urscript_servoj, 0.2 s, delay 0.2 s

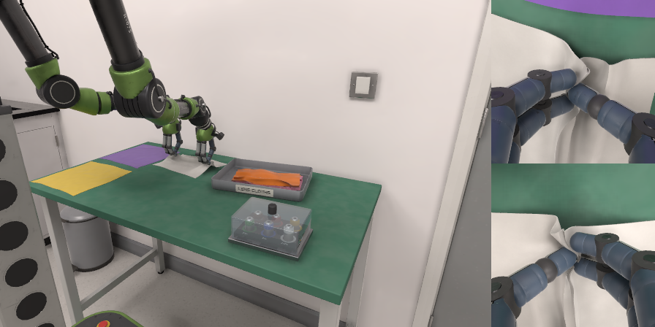R joints -21 15 67 -15 -44 -157, 590 -50 40, 0 0 -100, -100 -8 0, 0, tips 0 -6 142, 12 6 144, -12 7 145. L joints -12 12 72 -15 -46 -157, 590 136 40, 0 0 -100, 100 8 0, 0, tips 0 5 142, 12 -6 144, -12 -5 144. Torso joints 758. Base. Camera -318 -840 469, 78 52 -35, 55 -83 0
servoj([-0.3600, 0.2598, 1.1768, -0.2566, -0.7720, -2.7381]) # right
rq_move(255) # right
set_thumb([0.000, -0.006, 0.142]) # right
set_index([0.012, 0.006, 0.144]) # right
set_middle([-0.012, 0.007, 0.145]) # right
servoj([-0.2053, 0.2014, 1.2577, -0.2558, -0.7998, -2.7442]) # left
rq_move(255) # left
set_thumb([0.000, 0.005, 0.142]) # left
set_index([0.012, -0.006, 0.144]) # left
set_middle([-0.012, -0.005, 0.144]) # left
set_torso([0.758])
set_base([0.000, 0.000, 0.0000])

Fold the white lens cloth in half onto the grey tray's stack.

servoj([-0.3614, 0.2387, 1.3055, -0.2349, -0.8751, -2.7707]) # right
set_thumb([0.000, 0.011, 0.133]) # right
set_index([0.012, -0.006, 0.138]) # right
set_middle([-0.012, -0.007, 0.138]) # right
servoj([-0.2059, 0.1859, 1.3693, -0.2350, -0.8947, -2.7755]) # left
set_thumb([0.000, -0.012, 0.132]) # left
set_index([0.012, 0.006, 0.138]) # left
set_middle([-0.012, 0.007, 0.138]) # left
